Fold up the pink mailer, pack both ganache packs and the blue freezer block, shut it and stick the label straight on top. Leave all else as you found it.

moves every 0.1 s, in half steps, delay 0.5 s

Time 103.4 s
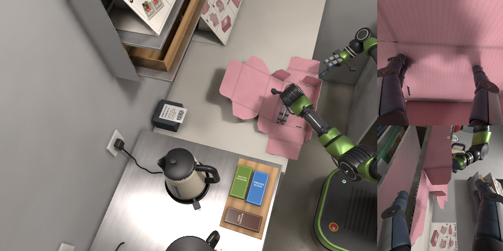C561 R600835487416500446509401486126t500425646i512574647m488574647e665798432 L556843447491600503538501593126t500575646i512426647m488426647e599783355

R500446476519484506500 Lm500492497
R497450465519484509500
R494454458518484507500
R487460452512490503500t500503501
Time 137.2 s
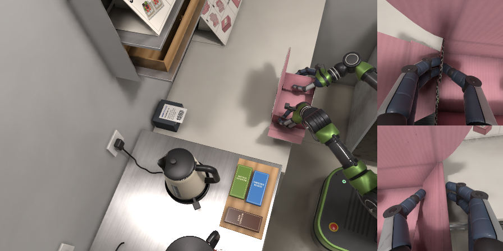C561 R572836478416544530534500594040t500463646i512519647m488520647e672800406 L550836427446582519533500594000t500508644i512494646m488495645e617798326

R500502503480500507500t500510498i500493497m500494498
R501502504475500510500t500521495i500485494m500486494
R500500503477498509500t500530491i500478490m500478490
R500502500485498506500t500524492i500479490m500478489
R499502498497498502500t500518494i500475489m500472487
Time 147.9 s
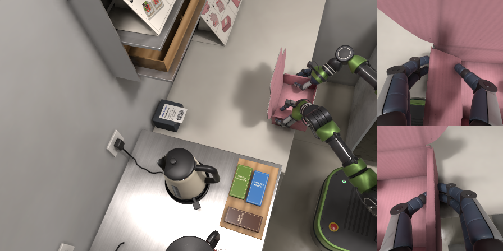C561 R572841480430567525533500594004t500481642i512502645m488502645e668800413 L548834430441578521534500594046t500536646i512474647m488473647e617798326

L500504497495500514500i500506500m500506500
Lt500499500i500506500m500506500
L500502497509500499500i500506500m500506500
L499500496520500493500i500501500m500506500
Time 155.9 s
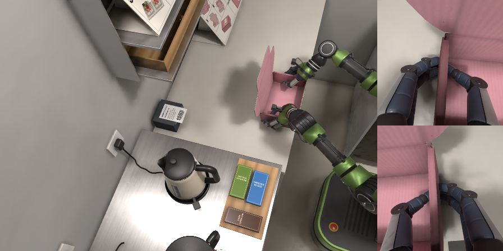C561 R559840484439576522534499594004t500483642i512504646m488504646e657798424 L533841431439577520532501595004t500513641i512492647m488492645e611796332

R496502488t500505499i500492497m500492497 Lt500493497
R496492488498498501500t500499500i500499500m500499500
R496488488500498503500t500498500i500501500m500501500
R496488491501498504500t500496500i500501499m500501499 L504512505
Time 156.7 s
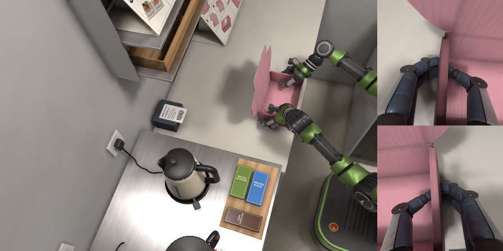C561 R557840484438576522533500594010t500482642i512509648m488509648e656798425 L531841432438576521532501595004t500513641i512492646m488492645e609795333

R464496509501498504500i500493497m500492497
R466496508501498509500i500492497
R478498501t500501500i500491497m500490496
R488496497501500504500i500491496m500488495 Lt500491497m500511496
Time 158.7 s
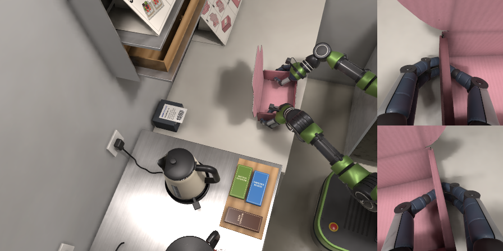C561 R550840487427562527534498594003t500489641i512509647m488511646e656798425 L531841432435573520532502595004t500515641i512492646m488495644e610796333

hold
hold
hold
R501510487509496516500t500508497i500482491m500482492 L504508502500502510500t500490496i500517492m500509497
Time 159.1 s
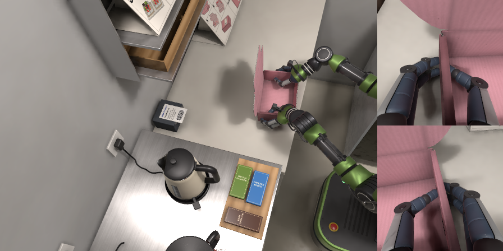C561 R550840487425558530534495594003t500489641i512509647m488509646e657798424 L531841432430568520532505595004t500514641i512492646m488495644e611796332

R499510486516496515500t500502500i500486494m500486495 L506508501498502521500t500495499i500512495m500505499
R499512486519496513500t500499501i500489495m500489496 L506506501496504528500t500499500i500510496m500502500
R499512486521496512500t500497502i500491496m500491497 L507506502492504530500t500502501i500508497m500504499
R498514487519498509500t500496502i500492497m500493498 L504510505490502530500t500503501i500507497m500502499
R499514486516498508500t500496501i500492497m500494498 L504512505488500531500t500503501i500506497
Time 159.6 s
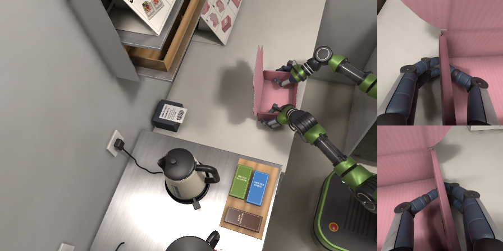C561 R550840487425559530533494594003t500489641i512509647m488510646e656798424 L531841432430568520532505595004t500514641i512492646m488495644e612796332

R501514487512498506500t500496501i500492497m500494498 L501516504489496525500t500503502i500506498m500501500
R501514487509498506500i500492497m500495498 L502520503491494521500t500503501m500501500
R501514487i500493497 Li500506498m500499500
Rt500499500 Lt500502500m500499500
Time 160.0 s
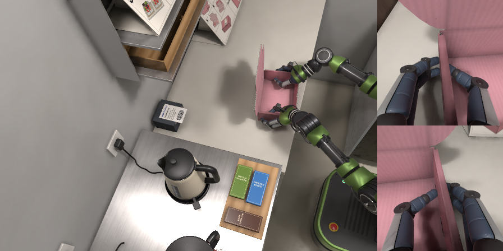C561 R549839487424555535532485594006t500487642i512510647m488509647e657799423 L532840432423559522534511593007t500517642i512491647m488495645e614797331

Rt500499501i500493498 Li500505498
Rm500496499
hold
hold
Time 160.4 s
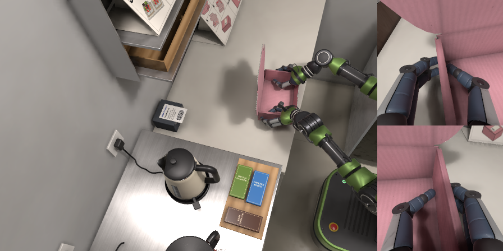C561 R549840487424554537531480593012t500482644i512511647m488509647e658799422 L531838432418553521536520591011t500520644i512490647m488495645e614797331

hold
Rt500500499 Lt500501500
hold
hold
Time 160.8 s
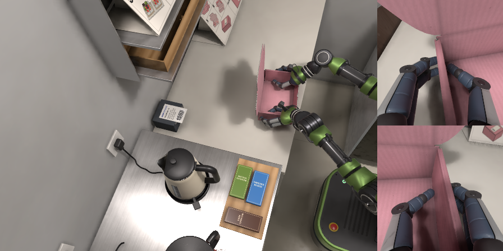C561 R549840487424554536530480593014t500480645i512512648m488510647e657799422 L531838432418553521537521591013t500522644i512490647m488494645e614797331

hold
hold
hold
hold
hold
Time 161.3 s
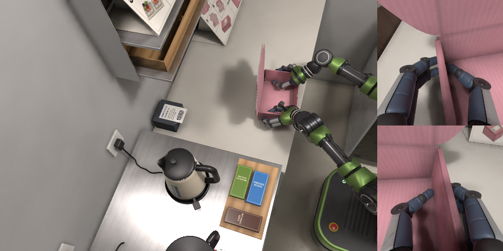C561 R549840486424554536530480593015t500479644i512512648m488510647e657799422 L531838432418553521537521591014t500523644i512490647m488494645e614797331

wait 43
Rt500501500
hold
hold
hold
hold
hold
hold
hold
hold
hold
hold
hold
hold
hold
hold
hold
hold
hold
hold
hold
hold
hold
hold
hold
R500502493497490502500i500494498m500496498
R497494500488480497500t500501500i500497499m500498499
R494486502480482490500t500499500i500500499m500500499
R489482505477490485500t500498500i500500499m500500499
R482486503480498480500t500496500i500499499m500499499 L502516499
R476494500486500481500t500496500i500500499m500498499
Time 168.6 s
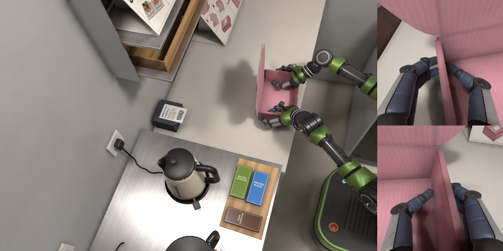C561 R549840486424554536530480593015t500479644i512512648m488510647e658799422 L531838432418552521537521591014t500523644i512490647m488494645e614797331

R471500501495502484500t500495500i500506498m500505498
R471504501502500486500t500495500i500506497m500506497 L499512496499492508500
R480506503505500489500t500495501i500505497m500505497 L497504502499480496500
R490504500501500492500t500498501i500498499m500498499 L494496509502468479500
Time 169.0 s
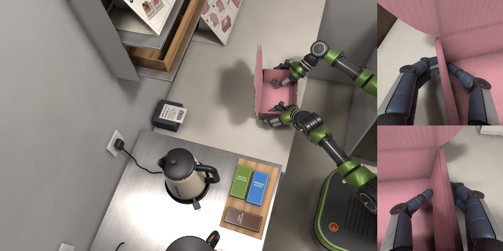C561 R548838487428566522521491597024t500477645i512518649m488517649e651797430 L532840433418554520535518592014t500523644i512490647m488494645e614797331

Rt500503500i500493499m500494499 L490490510502468466500
R502500499m500491500 L494488505505478459500
Ri500492499 L497492500502488469500
Rt500504499 Li500503499
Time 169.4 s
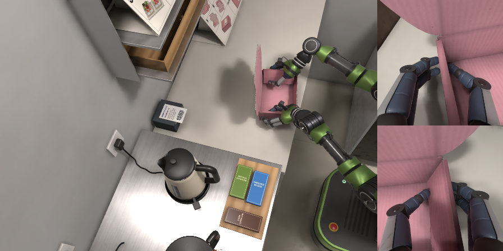C561 R543839488435573521520490597035t500470645i512523646m488522646e645795433 L532840433419556516531518593013t500523644i512492646m488494645e614796333

Lt500499501m500500501
L502498499502500499500i500505498
L503498500t500499500m500501500
hold
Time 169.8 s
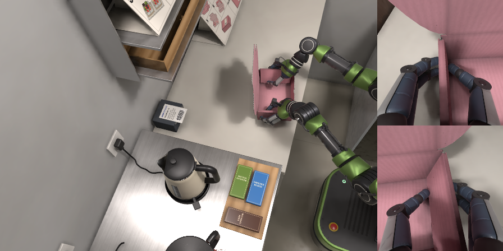C561 R543839488436574521520490597031t500472645i512520646m488519647e645794434 L531839434431572506520511597014t500524644i512492647m488494645e609794339

Rt500504499i500495499m500494498 Lt500496499i500508497m500503498
R502498499t500513496i500488496m500487495 Lt500487496i500514494m500510496
R501500502498500501500t500523491i500481492m500480491 L503498500503500500500t500477490i500522489m500517491
R502500503485500503500t500524490i500478491m500477490 L504498499516500498500t500476489i500524487m500519490
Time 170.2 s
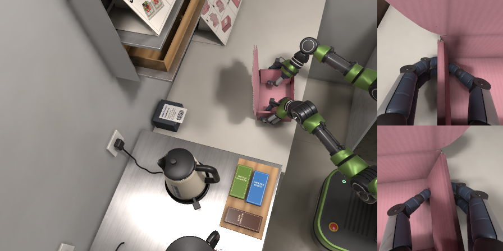C561 R543839488436574521520490597029t500473645i512519647m488519647e645794434 L531839434433574506520511597015t500524645i512491647m488493646e609793339

R500500500469500505500t500518493i500478491m500476490 L504498499531502495500t500480490i500526486m500521489
R500498497459500508500t500509497i500479492m500477490 L502496499541502492500t500482492i500527485
R500498497457500509500 L500496497544502493500i500526486
R501498494457498509500m500476489 L502496499544500493500
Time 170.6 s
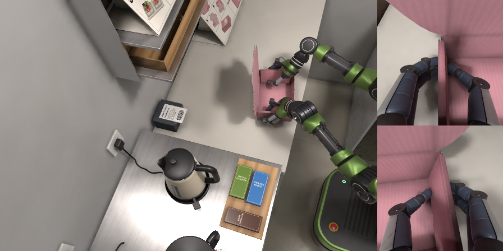C561 R543839488436574521520490597021t500479643i512517646m488516646e645794434 L531839434433574506520510597009t500519644i512492647m488495645e609793339

R501500494459498508500t500511495i500483492 L502496499541500492500i500523487m500522488
R500500493466498508500i500484492 L501496502535500494500
R500500493475500506500i500485493m500475488 L501496502526500496500
R500500490485500503500t500513494i500486493 L502496503518500497500t500479490i500520489
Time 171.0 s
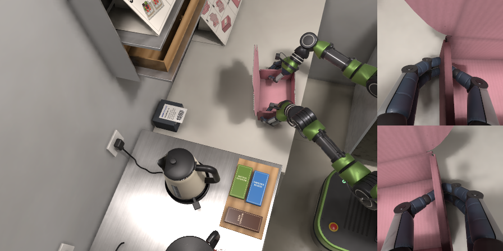C561 R543839490434574509521507597004t500490640i512509644m488512645e643793438 L531840433436574519520493598004t500516642i512495646m488495645e611795334

R500500490491500501500
hold
R499500488
hold
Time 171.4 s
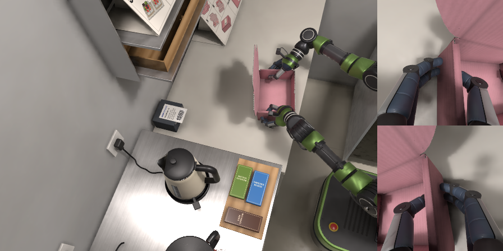C561 R543839490430571493520529594005t500488641i512507644m488512645e640789445 L531840433439571534520472594005t500517643i512497645m488494645e613797328

R499500488497500500500t500513494i500489494m500479490 L502494506503500500500t500480490i500517490m500520490
R506500491506494498500t500510496i500491496m500481492 L503496510494494502500t500483492i500515492m500518491
R513502491518490497500t500508497i500493497m500482493 L503498515482490503500t500485493i500514493m500517492
R523502488528496494500t500506498i500493497m500483493 L503498518472498506500t500486494i500513493m500516493
R531502485534508492500t500505498i500493497m500482492 L503498515468508506500t500488495i500513494m500515494
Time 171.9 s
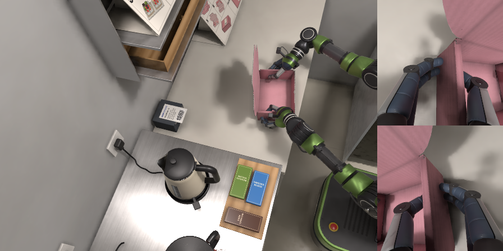C561 R543839490430570490519532593005t500487642i512506644m488512645e640788447 L531840433439570537519468593005t500518644i512498645m488494645e613797327

R537502480536516491500t500504499 L504498512466516508500t500489496i500513494
R538502477536520491500t500503499m500484493 L505498511464518509500t500491496m500517492
R536502478531518492500m500485493 L505500511470520510500t500491497i500514493
R533504481527516493500m500486494 L507504512475518510500t500492497i500515492
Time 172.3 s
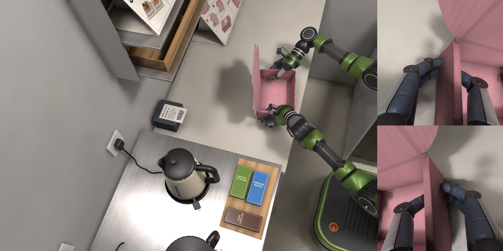C561 R545839491431573495517522596005t500487642i512508645m488512645e641790444 L531840434437572528517478596005t500517643i512497646m488494645e612796331

R521512485522510496500t500502499m500487494 L507508510482512513500t500493498
R509518486519504499500 L508514507486508518500m500515493
R503524488514500499500i500490496 L508518504490504520500i500517491
R502528489512500499500m500489495 L508520504493504518500
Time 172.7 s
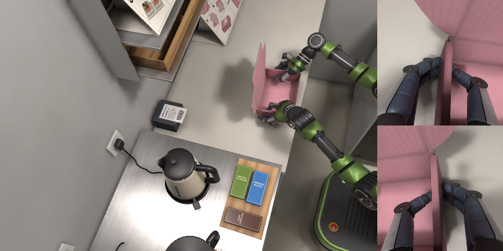C561 R551839489435575516527502596005t500487642i512509645m488510645e648795435 L531839435435574519526498597004t500516643i512495647m488494646e610795335

R500526490510498500500t500502500 L507520502494502512500t500492497i500515493m500511495
R500524490508498501500 L507520502494502509500
Rt500505498i500490496m500492497
hold
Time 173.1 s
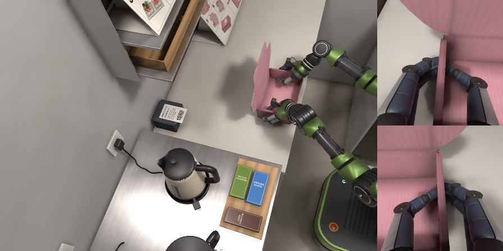C561 R554841488438572531532487594005t500487642i512510645m488508644e655798426 L531840436428568515532512594004t500515643i512493647m488495645e610794337

hold
hold
L506520501
Rt500503499
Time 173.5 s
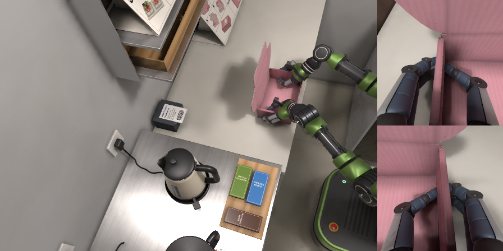C561 R554842488438570535532482593005t500487642i512511646m488508644e655798425 L531840436425565514532516593004t500515642i512492647m488494645e610794338

hold
Rt500502499i500489496 Lt500494497i500515493
R499514496499496506500t500499500i500491496m500493497 L502520503501502509500t500495498i500514494m500510496
R500516497501496509500i500492497m500494498 L501522504502504513500t500497499i500513494m500509497
R500518497503496510500t500498501 L501524504502504516500i500513495m500509497
R500520497504496512500t500498501i500492497m500495498 L502526503500504517500t500498500i500513495m500509497
R500520497505494511500 L502528503499504518500t500499500i500513495m500509497
R502522499505494511500i500493498m500495499 L501528502499506518500m500509496
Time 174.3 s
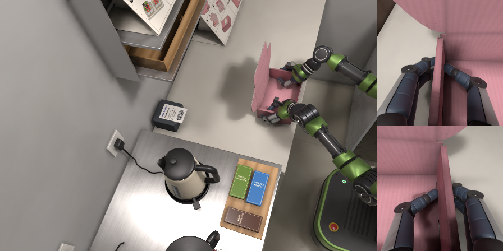C561 R554843488438570536533481593005t500489641i512512646m488509645e656798424 L531840436425565514532517593004t500514642i512492648m488494646e610794338

hold
Rm500496500 Lm500509496
Rt500499500 Lt500501500i500514494
hold
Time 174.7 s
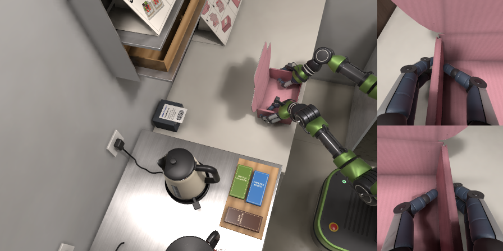C561 R554843488436567538533480592008t500487642i512513646m488510645e657799423 L531840437423562514531518593006t500513642i512490648m488492647e610794338

L500524500505508506500
hold
hold
hold
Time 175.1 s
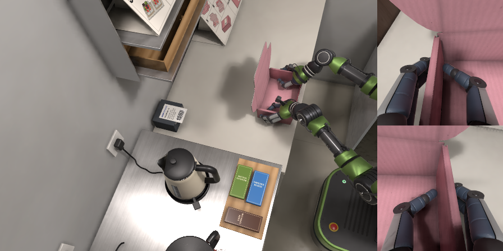C561 R554843488435564540534478591008t500486642i512513646m488510644e658799422 L531840437420559512530522593006t500513642i512489649m488492647e611794339

hold
hold
hold
hold
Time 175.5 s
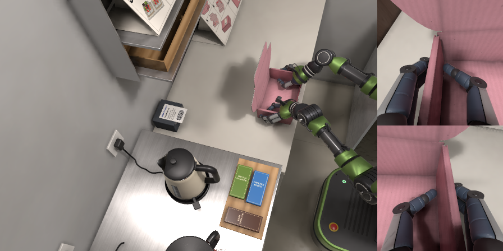C561 R554843488435564540534478591009t500485642i512513646m488510644e658799422 L531841437419558511529522593007t500514642i512489648m488492647e611794339

hold
hold
Li500514495
hold
hold
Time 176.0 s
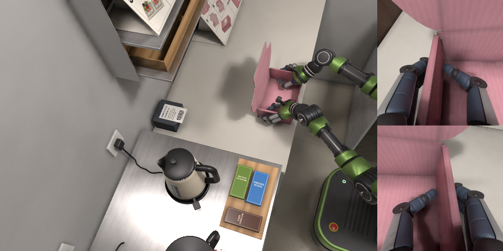C561 R554843488435564540534477591009t500485642i512513646m488509644e658799422 L531841437419557511528522593007t500514642i512488649m488492647e611794339

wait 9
R500508497492496503500i500494498m500497500 Lt500498500i500516494m500511496
R499498496486496498500t500496502i500499499m500503501 Lt500492497i500520491m500515493
R498488497481498494500t500488503i500510500m500513502 Lt500491496i500521490m500516492
R496482498480498493500t500484503i500516500m500519501
R494478499480498493500t500486502i500515500m500518501 Li500521491
R493482498482498493500t500489501i500512500m500512500 Li500518492m500514494
R487488499488500494500t500493500i500505500m500505500 Li500519492
R481492504494500495500i500501500
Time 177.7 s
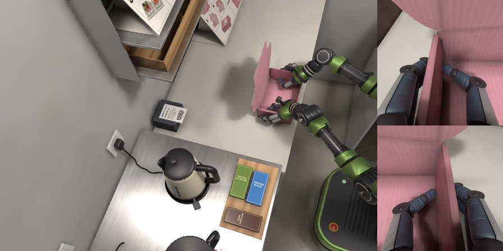C561 R555843487436567537534481592014t500483643i512515647m488513646e658799422 L531841437419557511529522593005t500512642i512489648m488492647e611794339

R476498508499500498500
R476502508501500502500t500501500
R484504505
R491502501t500503500
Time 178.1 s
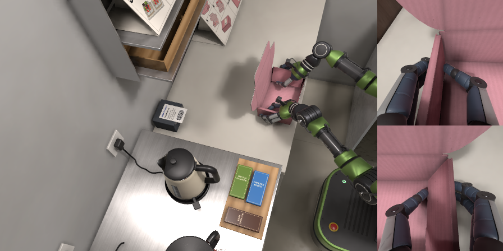C561 R553839487439574528533491594049t500466646i512532647m488531647e654798427 L531841438419557514531521593004t500513642i512491648m488494646e611794338

Rt500503500
Rt500504500
hold
Rt500504500
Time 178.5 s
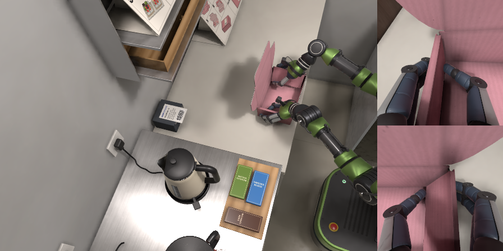C561 R550839488440575528533491594051t500464646i512531647m488531647e651797429 L531841438419557514531521593004t500514642i512491648m488494646e611794338

hold
hold
Rt500502499
hold
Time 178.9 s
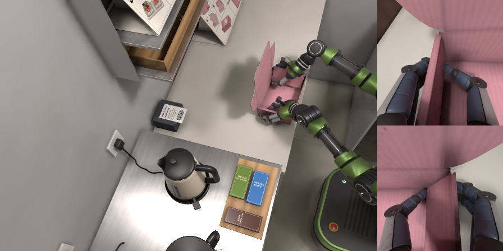C561 R549839488439574528533491594048t500466646i512531647m488531647e650797429 L531841438419557514531521593004t500514642i512492648m488494646e611794338

R502500499502502499500t500501500i500495500m500495500
R507502500505508496500
R512502499506510495500t500500501i500495500m500495500
R512502499506508495500i500495500m500495500
